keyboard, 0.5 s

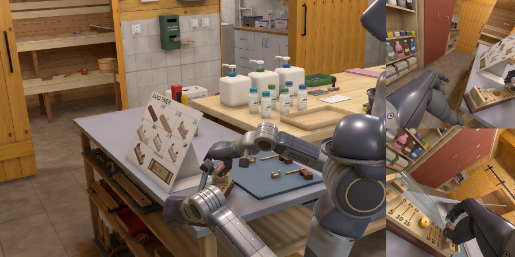R 45 598 1382, -20 89 41, -89 -34 29, 16, tips 15 29 124, 23 60 126, 6 61 125, -10 43 56, -22 42 51. L -45 599 1119, 24 64 73, 95 0 -32, 64, tips 15 7 124, 15 -100 125, 6 -43 74, -10 -40 66, -22 -39 59. Base. Camera 1494, -1 31 95, 100 5 0

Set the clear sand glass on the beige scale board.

R> a2 f3 i2 e1 l1 x15
